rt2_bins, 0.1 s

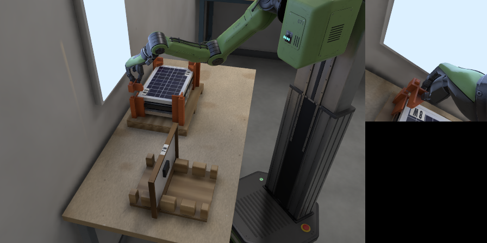R 551 -418 217, -2 -6 -100, 67 -74 4, 2, tips 13 37 124, 24 53 125, 6 55 125, -10 43 56. Base. Camera 916 727 972, -35 -68 -64, -89 46 0

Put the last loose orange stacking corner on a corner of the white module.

0 128 128 122 128 127 128 255 128 128 128 128 128 128 128 128 128 128 128 128 128 128 128
